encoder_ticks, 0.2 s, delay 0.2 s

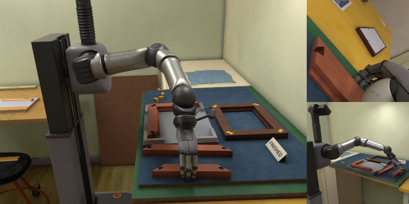R joints 101 -2 -75 87 68 -40 16, 424 -553 34, 0 0 -100, -4 -100 0, 45, tips 13 11 105, 18 69 106, 3 68 106, -10 69 102. Torso joints 758. Base. Camera 338 -1190 493, -1 93 -37, 100 0 -4
3197,2025,1200,3036,2820,1596,2232,45,13,11,105,18,69,106,3,68,106,-10,69,102,758,0,0,2048

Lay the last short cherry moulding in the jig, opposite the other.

3197,2025,1200,3036,2820,1596,2232,17,14,24,105,18,61,106,3,61,106,-10,69,102,758,0,0,2048
